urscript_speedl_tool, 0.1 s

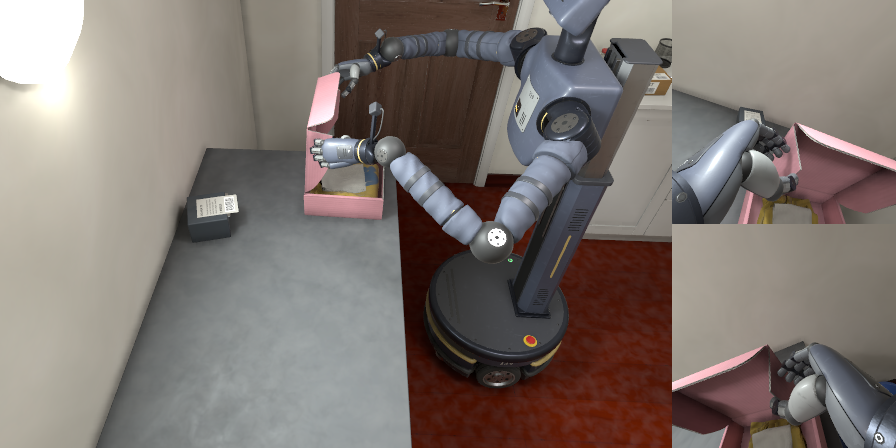R 10 822 1405, -37 47 -80, -91 0 42, 32, tips 15 24 124, 21 71 126, 4 70 125, -13 71 122, -28 73 109. L -13 815 1134, -23 47 85, 97 1 26, 33, tips 15 -23 124, 21 -71 126, 4 -71 125, -12 -71 122, -28 -73 109. Base. Camera 1879, 1 70 71, 100 -1 0

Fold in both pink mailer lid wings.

speedl(in_tool([-0.022, -0.034, 0.001, 0.00, 0.00, 0.00]), a=5) # right
rq_move(173) # right
set_thumb([0.000, 0.000, 0.000]) # right
set_index([0.000, 0.000, 0.000]) # right
set_middle([0.000, 0.000, 0.000]) # right
set_ring([0.000, 0.000, 0.000]) # right
set_little([0.000, 0.000, 0.000]) # right
speedl(in_tool([-0.014, 0.040, -0.009, 0.00, -0.05, 0.07]), a=5) # left
rq_move(170) # left
set_thumb([0.000, 0.000, 0.000]) # left
set_index([0.000, 0.000, 0.000]) # left
set_middle([0.000, 0.000, 0.000]) # left
set_ring([0.000, 0.000, 0.000]) # left
set_little([0.000, 0.000, 0.000]) # left
set_base([0.000, 0.000, 0.00])
